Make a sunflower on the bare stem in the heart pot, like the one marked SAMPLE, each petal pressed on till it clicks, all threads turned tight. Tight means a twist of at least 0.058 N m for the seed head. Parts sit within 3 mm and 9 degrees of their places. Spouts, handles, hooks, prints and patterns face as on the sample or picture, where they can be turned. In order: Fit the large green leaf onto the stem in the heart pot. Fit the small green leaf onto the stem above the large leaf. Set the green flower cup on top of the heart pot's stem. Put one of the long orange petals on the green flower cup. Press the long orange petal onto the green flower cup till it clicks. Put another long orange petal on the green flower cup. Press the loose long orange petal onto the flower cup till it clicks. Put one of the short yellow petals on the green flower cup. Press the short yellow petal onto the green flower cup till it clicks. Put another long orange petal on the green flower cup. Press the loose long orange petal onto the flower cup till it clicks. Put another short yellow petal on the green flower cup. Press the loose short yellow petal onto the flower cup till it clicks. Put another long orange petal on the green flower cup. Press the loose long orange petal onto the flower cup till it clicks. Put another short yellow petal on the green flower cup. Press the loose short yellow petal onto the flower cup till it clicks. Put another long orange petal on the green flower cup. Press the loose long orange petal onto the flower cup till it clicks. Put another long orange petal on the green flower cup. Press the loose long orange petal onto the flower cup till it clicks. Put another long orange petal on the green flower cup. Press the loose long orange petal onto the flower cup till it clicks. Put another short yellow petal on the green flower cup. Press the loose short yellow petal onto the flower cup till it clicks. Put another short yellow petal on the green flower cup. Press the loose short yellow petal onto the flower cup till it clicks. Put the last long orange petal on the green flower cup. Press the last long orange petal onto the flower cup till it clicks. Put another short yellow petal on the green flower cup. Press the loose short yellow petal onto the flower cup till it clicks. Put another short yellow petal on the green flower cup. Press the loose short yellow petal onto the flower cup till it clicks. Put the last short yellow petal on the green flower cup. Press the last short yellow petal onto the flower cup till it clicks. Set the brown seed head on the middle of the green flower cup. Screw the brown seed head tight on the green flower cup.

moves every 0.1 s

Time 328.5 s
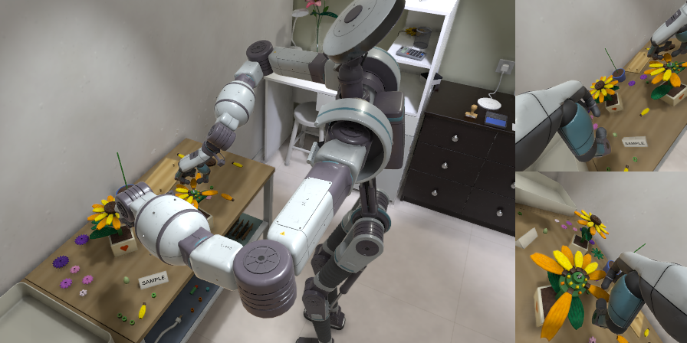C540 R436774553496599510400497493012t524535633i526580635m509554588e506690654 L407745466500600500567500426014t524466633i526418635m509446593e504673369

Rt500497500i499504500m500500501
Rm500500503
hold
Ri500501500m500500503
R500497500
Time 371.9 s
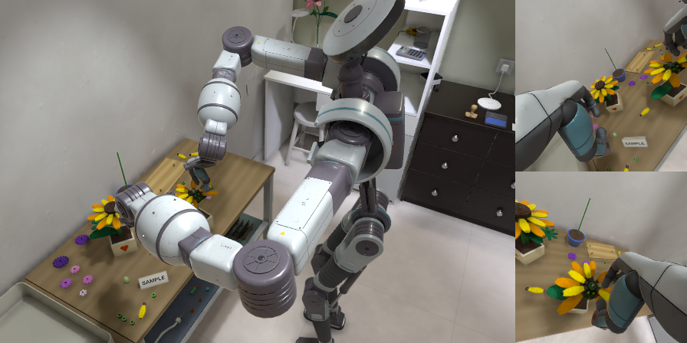C540 R447762534507599490447512584014t524534633i526583635m509554593e483662619 L407745466500600500567500426014t524466633i526418635m509446593e504673369

R501504499500501500500
R501508499500503500500
R500511498500504500500
R500512498500503500500
R500512499500502500500
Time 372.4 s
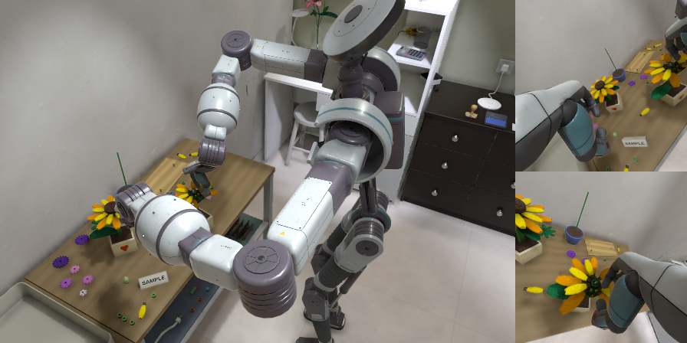C540 R447767533506599489451512586014t524534633i526583635m509554593e482665617 L407746466500600500567500426014t524466633i526418635m509446593e504673369

R500510500
R499508502
R498507503
R499507503
R500508501i499501501
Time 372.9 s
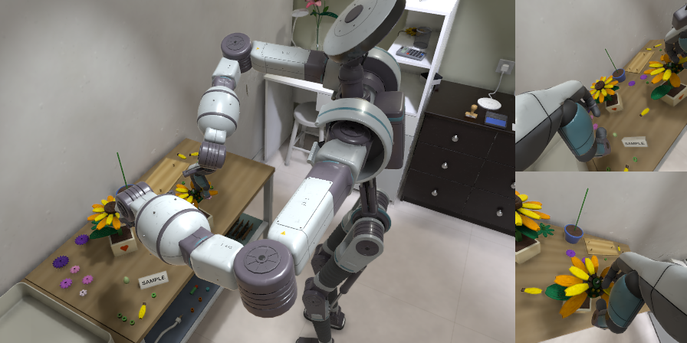C540 R447770534505599490452512587013t524534633i527580633m509554593e482668617 L407745466500600500567500426014t524466633i526418635m509446593e504673369

R500508500i499502502
Ri499503504
hold
Ri499504505
R500506499i498505505
R500502499i498506505
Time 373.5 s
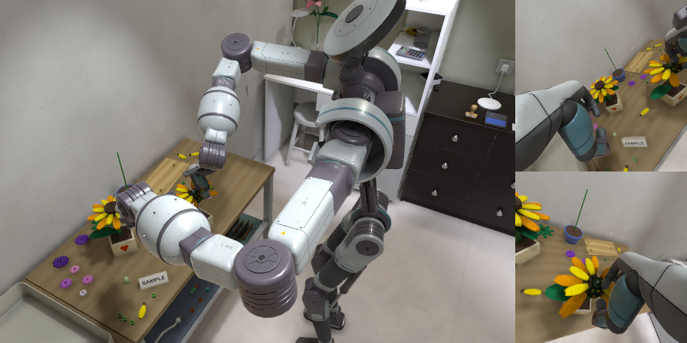C540 R447770534505599490452511587012t524534633i526580634m509554593e482668617 L407746466500600500567500426014t524466633i526418635m509446593e504673369

R500497499i498506505
R500488500i499506504
R500479501i499505503
R500479501i500499499
R501485500i501497497
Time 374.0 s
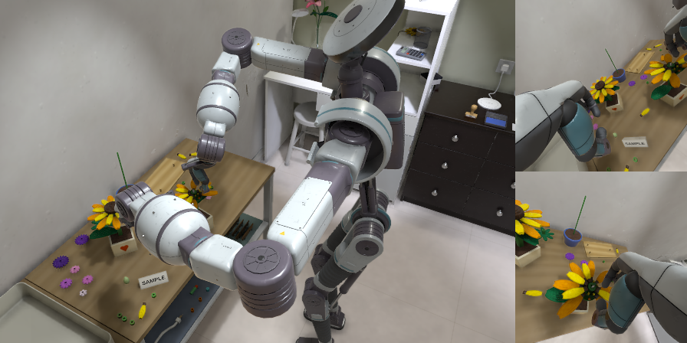C540 R447762534506599489451512587015t524534633i525585638m509554593e483663618 L407745466500600500567500426014t524466633i526418635m509446593e504673369

R501494500i501496497
hold
hold
hold
hold
hold
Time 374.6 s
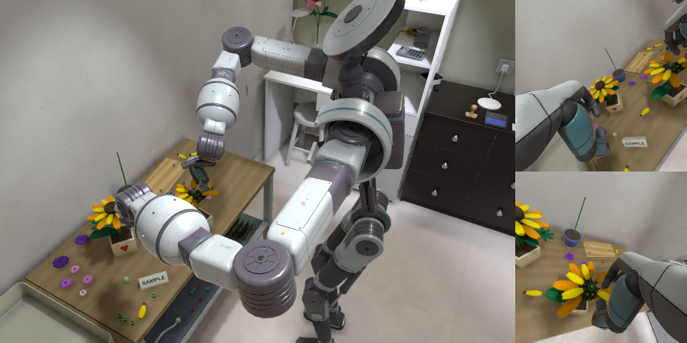C540 R447761534506599489451512587014t524534633i526582636m509554593e483663619 L407745466500600500567500426014t524466633i526418635m509446593e504673369

R500496502
R498492506
R496492519501501501500
R494497532501502501500
R492504544501502500500
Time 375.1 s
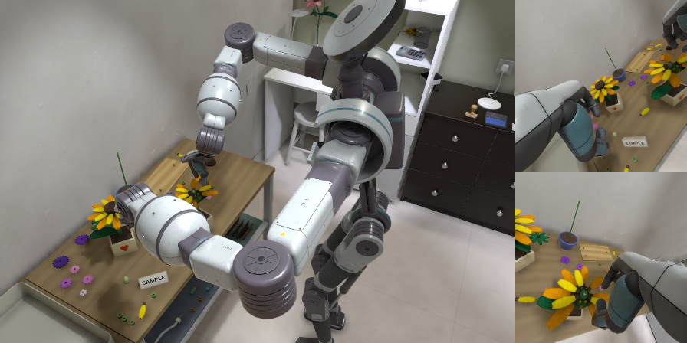C540 R445758541505599490452511587014t524534633i526582636m509554593e486660624 L407745466500600500567500426014t524466633i526418635m509446593e504673369

R491510551501502500500e517497533
R491514554502503501500
R491516553502503501500
R491519552502503501500
R491520551
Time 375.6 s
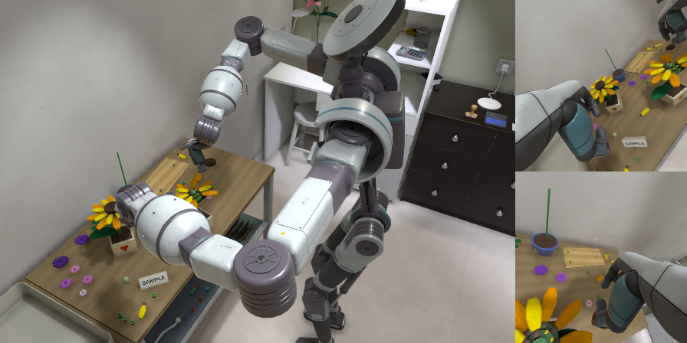C540 R440766569504600493457508590014t524534633i526582636m509554593e495661642 L407745466500600500567500426014t524466633i526418635m509446593e504673369

R491520551502502501500
R491520552502503501500
R491521551502503501500
R491522550501503501500e516507520
R491523550502502501500
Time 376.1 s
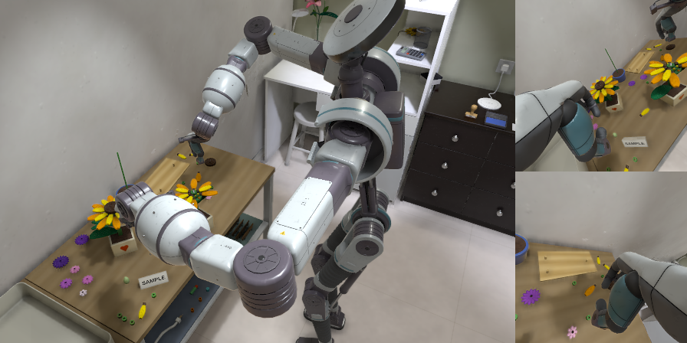C540 R436777597503600495461506592014t524534633i526582636m509554593e504665654 L407745466500600500567500426014t524466633i526418635m509446593e504673369

R491523550502502502500
R491523550502503502500
R491523550502503501500
R491524550502502501500
R491525549502502501500e515519513
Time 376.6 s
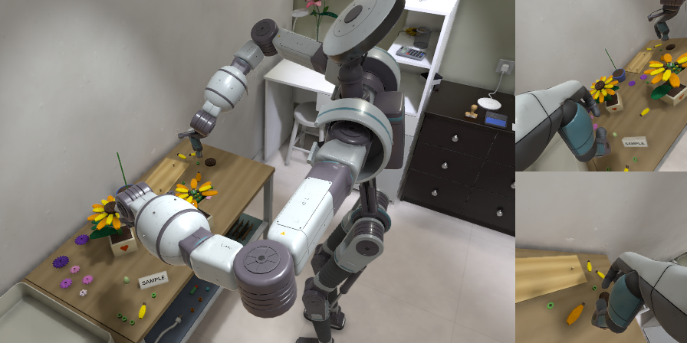C540 R431789624501600498464502593014t524534633i526582636m509554593e512671662 L407745466500600500567500426014t524466633i526418635m509446593e504673369

R491525548502503501500e516526514
R491525548502503502500
R492528548
R491525547502502502500
R493524541502503501500
